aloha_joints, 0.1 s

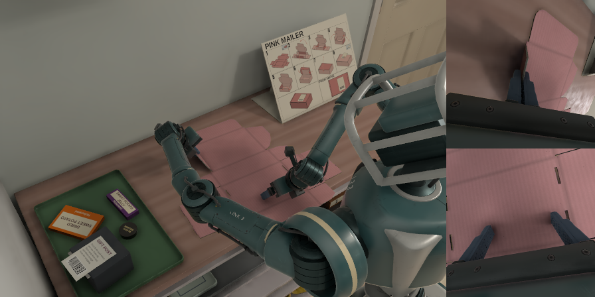R joints 101 8 -121 118 -125 75 124, 408 -14 18, 54 -4 -84, -8 -100 0, 100. L joints 75 16 -72 34 -79 65 8, 684 122 36, 23 -54 -81, -6 -84 54, 2. Torso joints 374. Base. Camera -245 635 1021, 61 -41 -68, -56 -83 0
[1.317, 0.284, -1.249, 0.586, -1.378, 1.136, 0.144, 0.02, 1.764, 0.143, -2.113, 2.051, -2.178, 1.303, 2.170, 0.91, 0.374, 0.000, 0.000, 0.000]

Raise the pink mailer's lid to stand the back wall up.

[1.316, 0.275, -1.251, 0.569, -1.379, 1.136, 0.142, 0.00, 1.741, 0.139, -2.130, 2.028, -2.185, 1.276, 2.164, 0.91, 0.372, 0.000, 0.000, 0.001]
